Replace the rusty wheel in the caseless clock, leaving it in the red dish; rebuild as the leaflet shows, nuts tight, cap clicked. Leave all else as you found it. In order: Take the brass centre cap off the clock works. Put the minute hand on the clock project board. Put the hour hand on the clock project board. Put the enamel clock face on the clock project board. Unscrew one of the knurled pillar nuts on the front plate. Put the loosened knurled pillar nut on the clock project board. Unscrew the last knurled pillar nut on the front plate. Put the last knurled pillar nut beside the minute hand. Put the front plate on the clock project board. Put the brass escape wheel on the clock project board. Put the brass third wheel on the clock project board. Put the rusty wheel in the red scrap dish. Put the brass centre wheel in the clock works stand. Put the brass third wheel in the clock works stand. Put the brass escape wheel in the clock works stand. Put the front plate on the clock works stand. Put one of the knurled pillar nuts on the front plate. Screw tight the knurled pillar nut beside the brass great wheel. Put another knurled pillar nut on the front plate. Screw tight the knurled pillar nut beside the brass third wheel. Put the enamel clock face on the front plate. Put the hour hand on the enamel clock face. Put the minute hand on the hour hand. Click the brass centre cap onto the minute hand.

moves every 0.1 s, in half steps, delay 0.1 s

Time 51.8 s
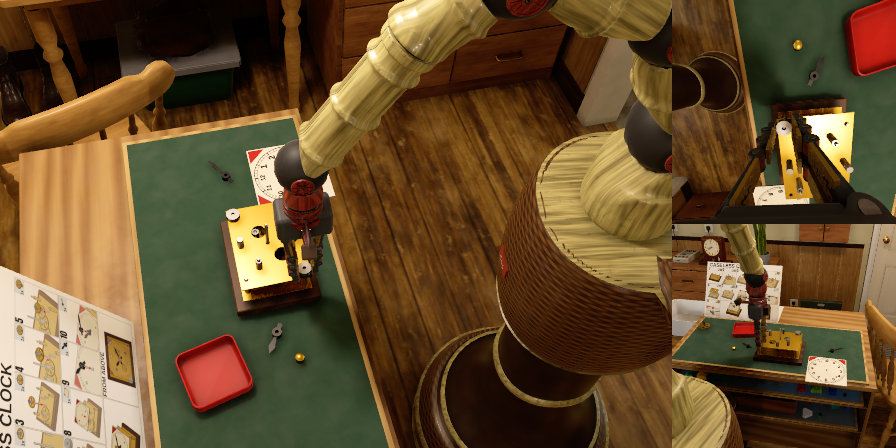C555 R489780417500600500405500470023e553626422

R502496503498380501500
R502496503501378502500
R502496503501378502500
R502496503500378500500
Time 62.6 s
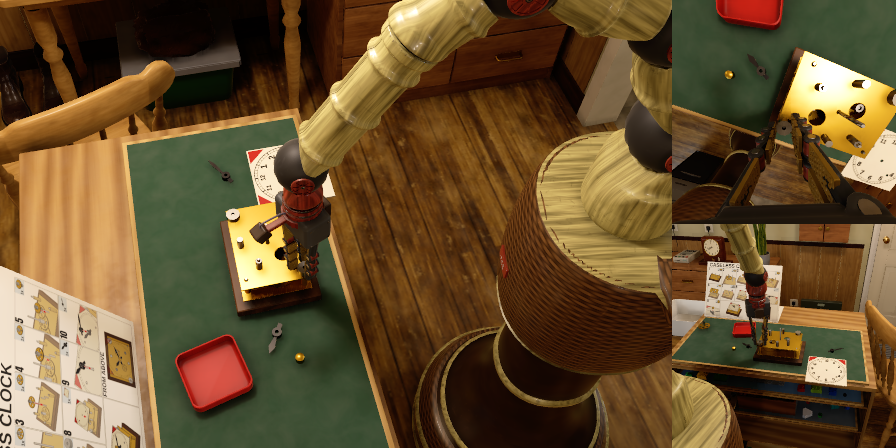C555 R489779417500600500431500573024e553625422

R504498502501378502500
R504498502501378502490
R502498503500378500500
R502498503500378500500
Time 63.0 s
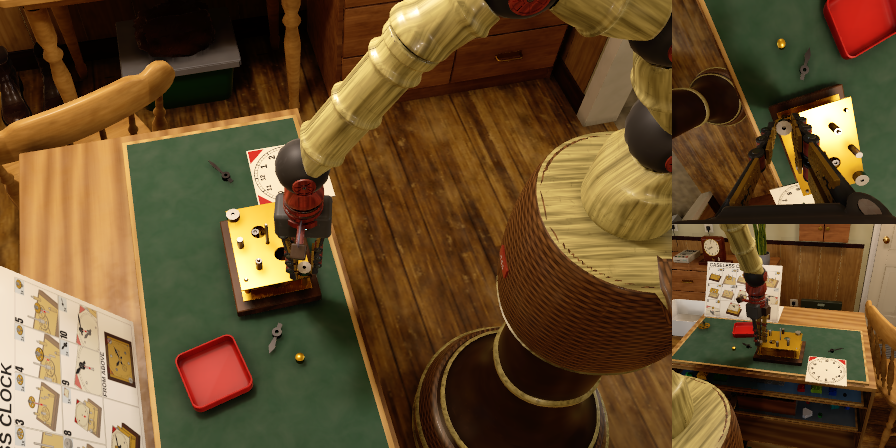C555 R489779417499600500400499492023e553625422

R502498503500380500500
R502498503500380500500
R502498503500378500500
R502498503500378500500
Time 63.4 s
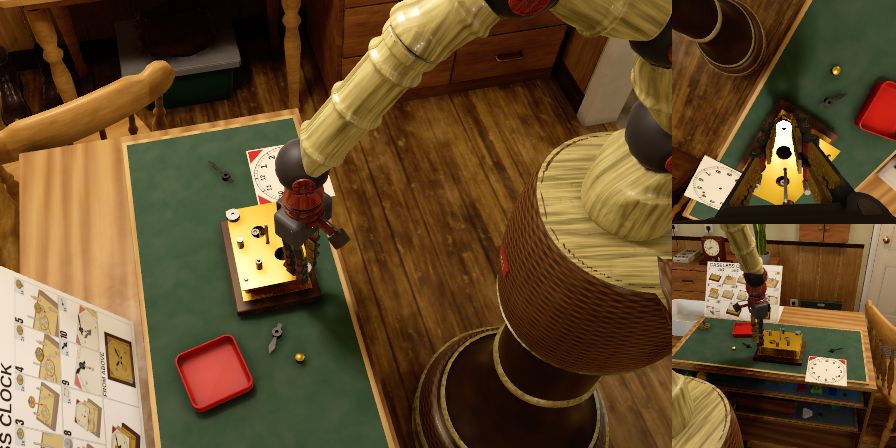C555 R489779417499600500444499417023e553625422

R502498503500378500500
R502498503500378500500
R502498503500380500500
R502498503500380500500
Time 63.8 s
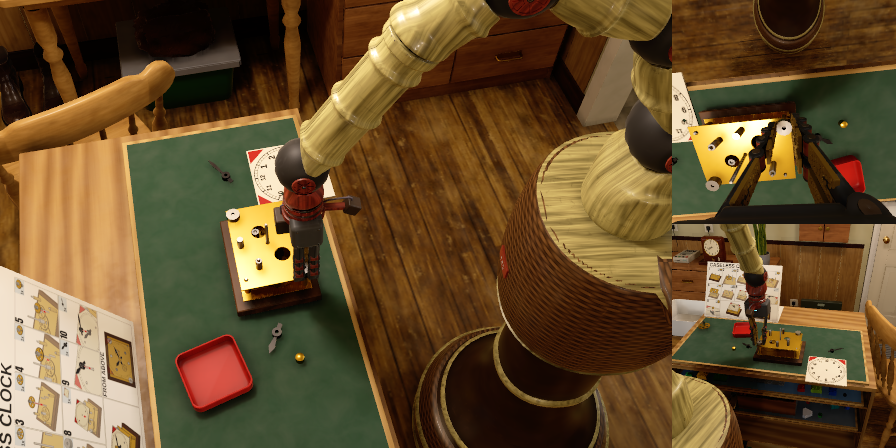C555 R489779417499600500529500404023e553625422

R502498503500378500500
R502498503500378500500
R501498502500378500500
R501498502500378500500
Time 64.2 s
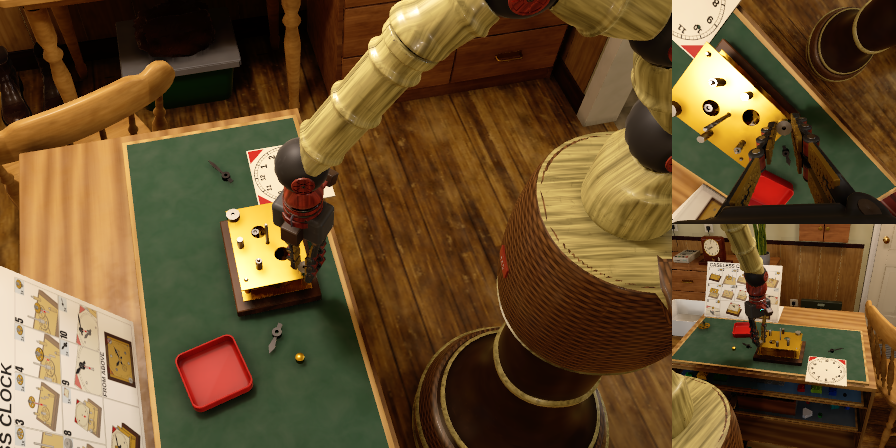C555 R489779417500600499593500462023e553625422

R501496502498380501500
R501496502499380503500
R501494502499378503500
R501494502501378502500
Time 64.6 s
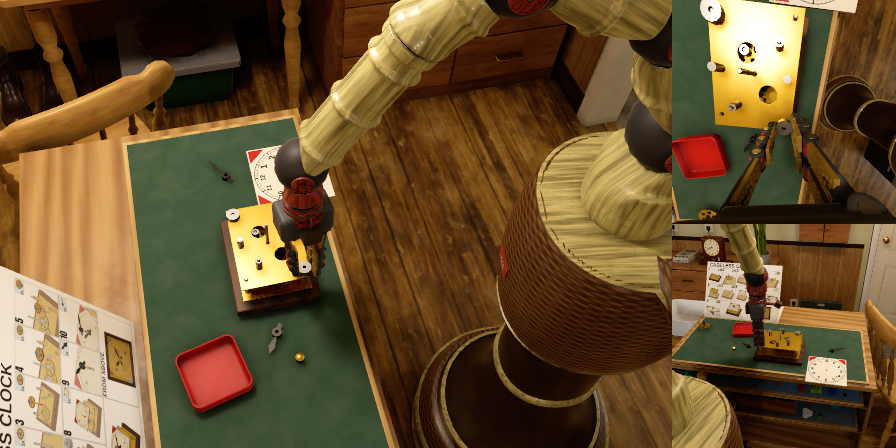C555 R489779417499600499588501548023e553625422

R501494502500378500500
R501494502500388500500
R501494502500428500500
hold
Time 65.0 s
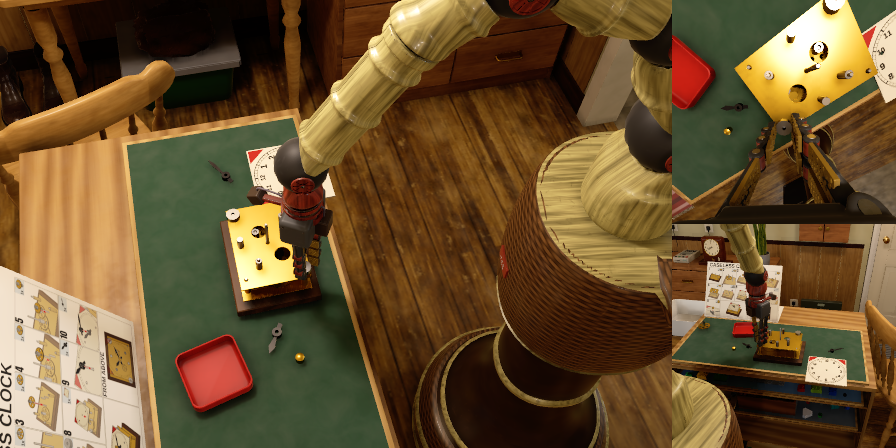C555 R489779417500600500524500597023e553625422

R503496501498496501500
R504496502
R502496503
R501494502
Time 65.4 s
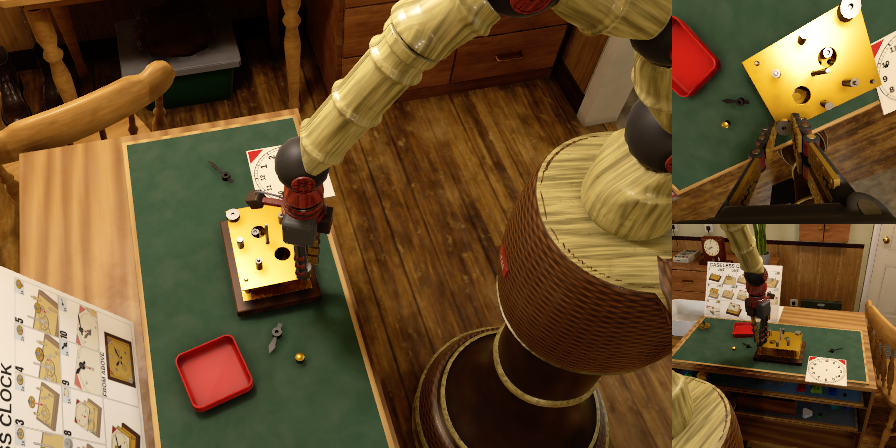C555 R489779417499600499519501598023e554625422

R501482502
R503472501500506500500
R507476486500542500500
R514490467500578500500
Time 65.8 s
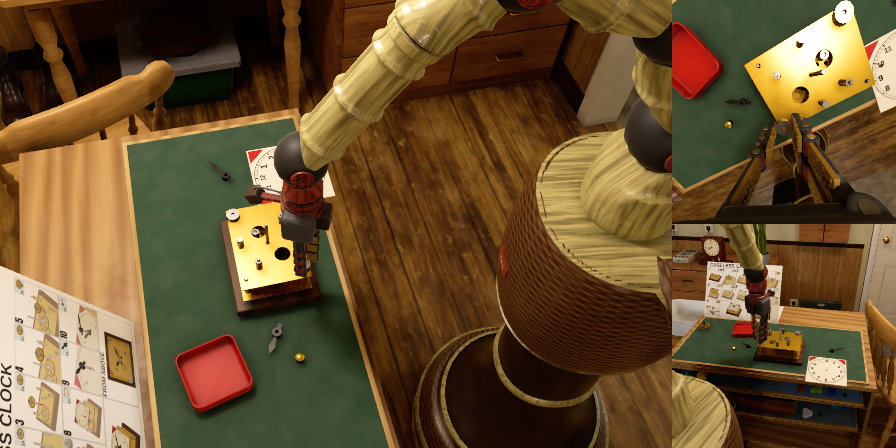C555 R489775416499600499524501597023e555623422

R514498460500590500500
R512500461500588500500
R510500465499586498500
R511504469499584498500
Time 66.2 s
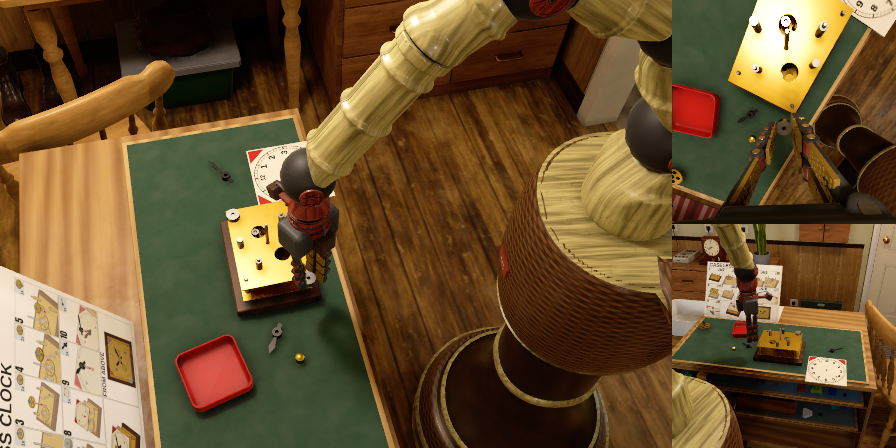C555 R491775408499600500577501563023e557622418

R510512475500584500500
R509522477500586500500
R506528484498586501500
R505532489498584501500
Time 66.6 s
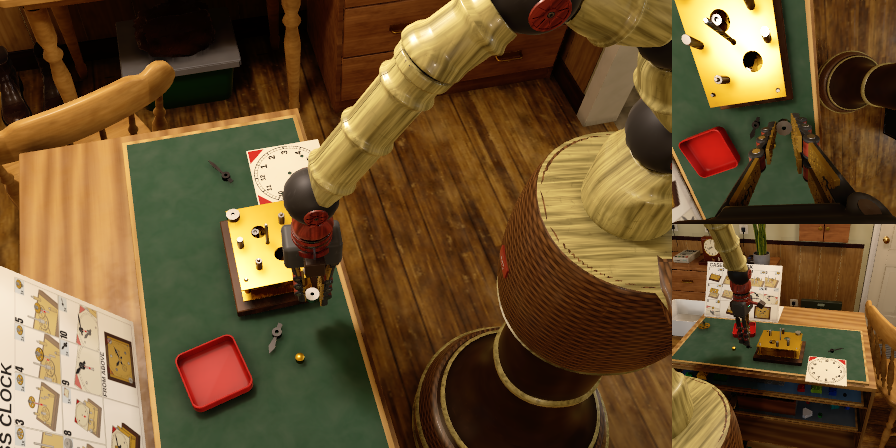C555 R493779402500600500600500506023e556624414

R504534492498584501500
R504534492500584500500
R506534494500582500500
R504536492500576500500
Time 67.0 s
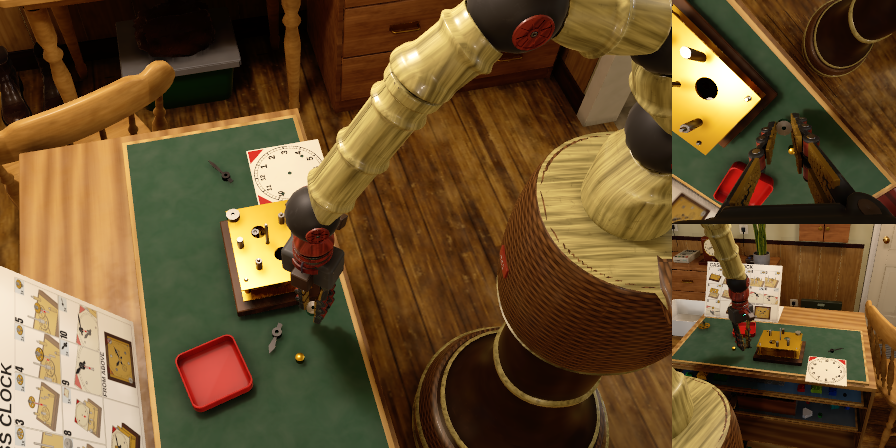C555 R493787400500600500585500447023e552629412

R504540495498552501500
R504544499498526501500
R502534503
R502520503500502500514
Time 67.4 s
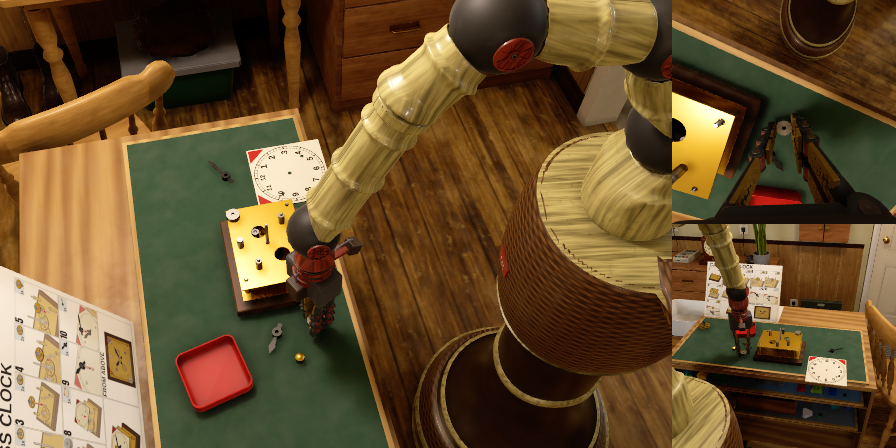C555 R494797399500600499563500423023e548635411

R501506502
hold
hold
hold
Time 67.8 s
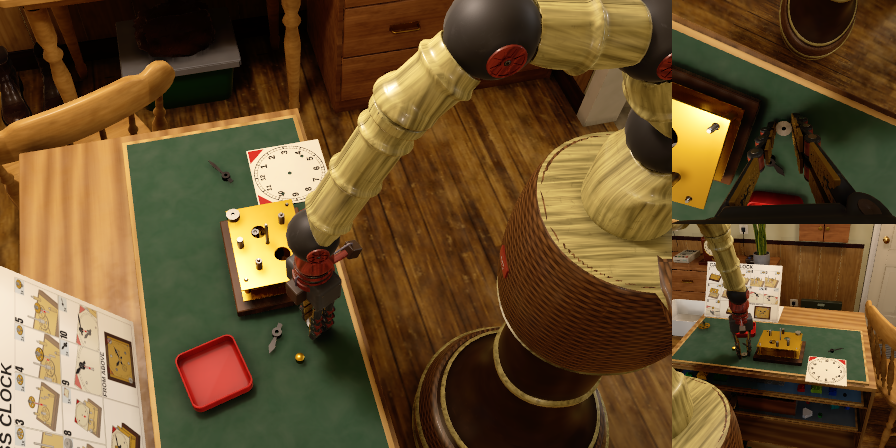C555 R493799399500600500563500422028e546638410

hold
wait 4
R503496501
hold
hold
